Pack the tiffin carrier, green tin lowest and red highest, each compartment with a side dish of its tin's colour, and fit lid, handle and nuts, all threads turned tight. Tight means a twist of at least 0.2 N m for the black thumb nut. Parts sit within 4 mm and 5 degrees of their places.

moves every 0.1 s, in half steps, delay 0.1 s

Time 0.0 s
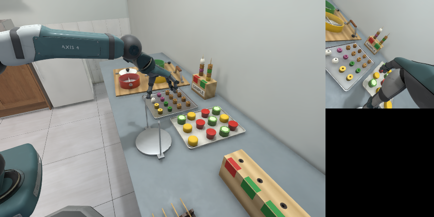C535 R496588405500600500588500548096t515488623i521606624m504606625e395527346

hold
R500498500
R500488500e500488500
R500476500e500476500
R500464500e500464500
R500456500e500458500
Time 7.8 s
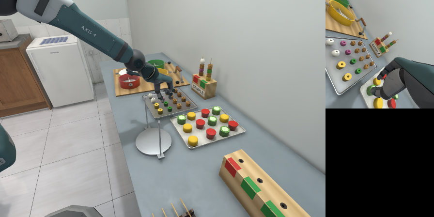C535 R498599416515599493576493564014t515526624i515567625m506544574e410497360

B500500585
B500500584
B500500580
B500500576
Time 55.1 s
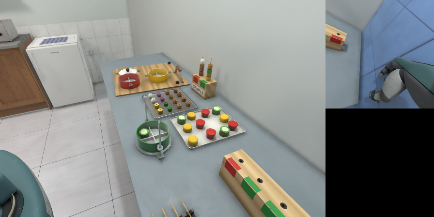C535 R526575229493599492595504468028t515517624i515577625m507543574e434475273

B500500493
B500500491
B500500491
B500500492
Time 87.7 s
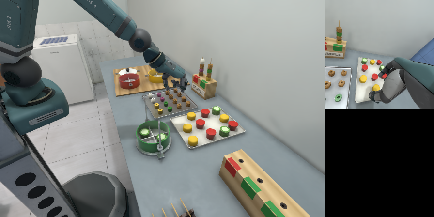C535 R513585404504597523596503472030t515515624i515578625m506543574e409480395

R590556459499508497500
R590556459499506497500
R590556459501506498500
R590556459501506498500
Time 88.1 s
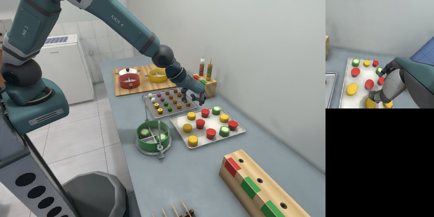C535 R532597396505597522595502467030t515515624i515578625m506543574e427492393

R589556461501506498500
R588556460501506498500
R585554462
R577548465499504497500
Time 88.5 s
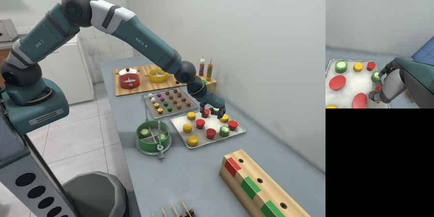C535 R550609388506597522593503463030t515515624i515578625m506543574e442509390

R564538473
R544526480501502498500
R526514486501502498500
R512506492
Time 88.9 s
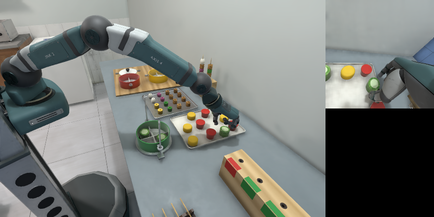C535 R562616383506597522592503461030t515515624i515578625m506543574e451525387

hold
hold
hold
R501506503
R503514503
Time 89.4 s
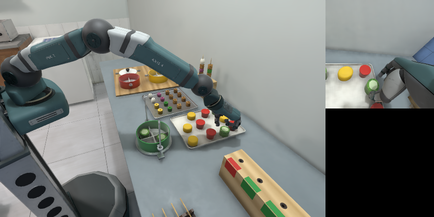C535 R563617383507597522592502461030t515515624i515578625m506543574e452527387

R501522503
R499524502
R499520502
R500514500
